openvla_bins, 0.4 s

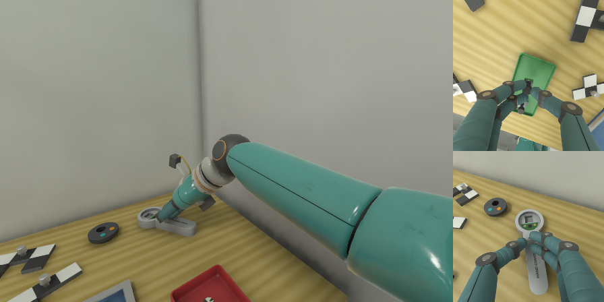R -136 142 447, -63 58 52, 45 -27 85, 3, tips 0 -11 145, 12 9 146, -12 10 147. L -510 228 42, 0 96 29, 50 -25 83, 4, tips 0 12 145, 12 -12 147, -12 -7 146. Base. Camera 1089, 0 -96 -29

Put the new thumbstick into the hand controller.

128 128 128 128 128 128 19 128 128 128 128 128 128 128 128 128 155 105 161 126 121 126 0 128 129 128 128 127 128 128 127 128 128 128 128
